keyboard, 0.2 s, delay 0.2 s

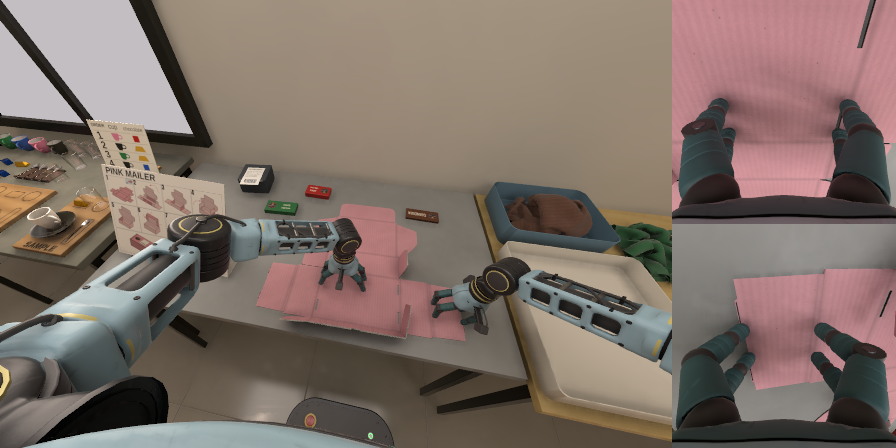R 318 660 253, -19 98 3, -97 -19 17, 67, tips 19 -43 131, 19 39 131, -19 40 131, -19 -42 131. L 21 669 358, 0 100 0, -98 0 17, 112, tips 19 66 131, 19 -66 131, -19 -66 131, -19 66 131. Base. Camera 1483, 0 75 66, 100 0 0

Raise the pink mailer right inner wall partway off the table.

R> a3 r12 w1 x13 thumb 0 1 0 L> x11
